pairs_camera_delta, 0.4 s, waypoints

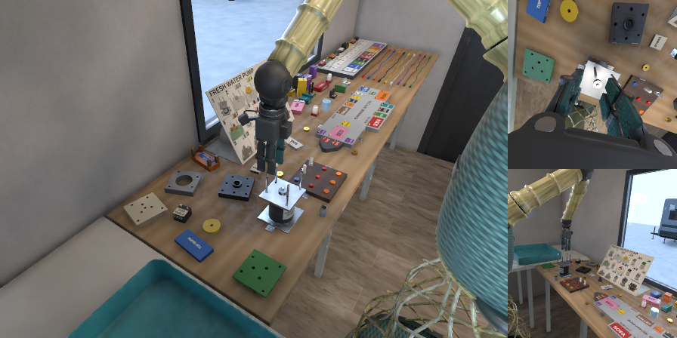R 45 -20 857, 1 78 63, 46 -56 69, 40. Base. Camera 744, 0 -78 -63

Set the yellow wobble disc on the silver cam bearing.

position x=-103 y=+40 z=+0 rotation rx=-0.6 ry=-21.4 rz=-17.6 | base forward=+0 left=+0 turn_left=+0.0
